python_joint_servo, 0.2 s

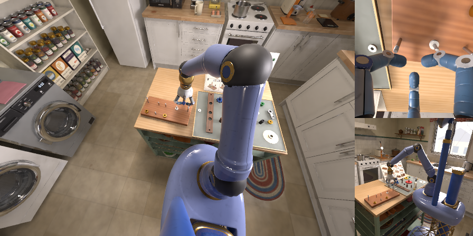R joints -15 29 14 104 -9 47 -30, 468 201 102, 1 0 -100, 46 89 1, 27, tips 0 -22 132, 19 11 133, -18 11 132. Torso joints 585. Base. Camera 5 163 712, 49 9 -87, 18 -98 0
arm.servo_j([-0.268, 0.501, 0.239, 1.823, -0.152, 0.829, -0.518])
arm.gripper.move(0.027)
arm.move_thumb(0.000, -0.022, 0.132)
arm.move_index(0.019, 0.011, 0.133)
arm.move_middle(-0.018, 0.011, 0.132)
torso.move(0.585)
base.move(0.000, 0.000, 0.000)

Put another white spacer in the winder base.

arm.servo_j([-0.105, 0.464, 0.267, 1.875, -0.164, 0.817, -0.807])
arm.move_index(0.019, 0.011, 0.132)
arm.move_middle(-0.019, 0.011, 0.132)
